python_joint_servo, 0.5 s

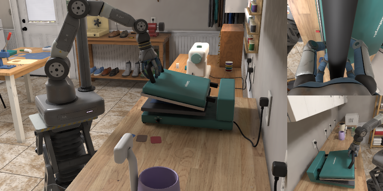R joints -70 18 99 -8 51 74, 191 390 204, 18 17 -97, 98 -1 18, 34, tips 0 -20 122, 27 0 125, 0 27 125, -21 0 123. Torso joints 306. Camera 1377 -312 605, -82 45 -34, 49 87 -3
arm.servo_j([-1.213, 0.310, 1.725, -0.136, 0.886, 1.286])
arm.gripper.move(0.034)
arm.move_thumb(0.000, -0.020, 0.122)
arm.move_index(0.027, 0.000, 0.125)
arm.move_middle(0.000, 0.027, 0.125)
arm.move_ring(-0.021, 0.000, 0.123)
torso.move(0.306)

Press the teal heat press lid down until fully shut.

arm.servo_j([-1.200, 0.403, 1.767, -0.057, 0.872, 1.233])
arm.gripper.move(0.030)
arm.move_thumb(0.000, -0.023, 0.124)
arm.move_index(0.022, 0.000, 0.123)
arm.move_middle(0.000, 0.022, 0.123)
arm.move_ring(-0.022, 0.000, 0.123)
